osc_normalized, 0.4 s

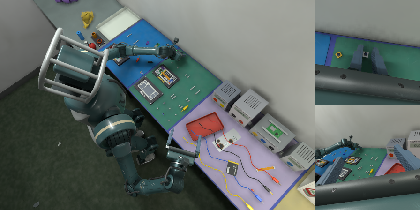R 318 -363 298, 68 72 -8, 72 -69 -8, 110. L 636 209 28, 70 11 -70, 15 -99 0, 19. Base. Camera 199 -543 1110, 8 41 -91, 88 -45 -12

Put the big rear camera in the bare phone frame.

[0.000, 0.000, 0.000, 0.000, 0.000, 0.000, -1.00, -0.003, 0.003, -0.051, 0.000, 0.000, 0.003, 0.65, 0.000, 0.000, 0.000]
